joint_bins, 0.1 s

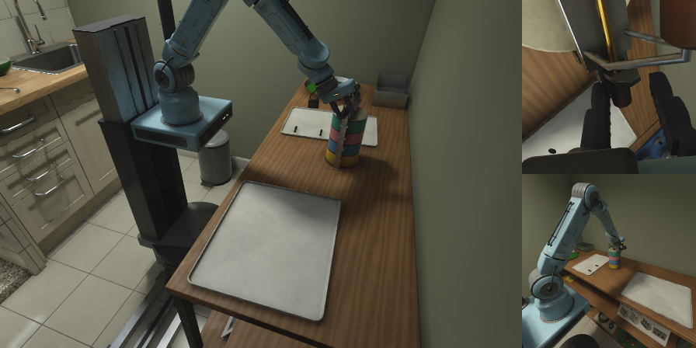R joints 12 34 17 105 -69 18 -27, 667 -15 225, 56 -8 -82, 81 -13 57, 32. Torso joints 588. Camera 724 -915 659, -27 74 -61, 94 34 0

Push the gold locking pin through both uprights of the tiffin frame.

129 125 129 131 129 128 127 112 128
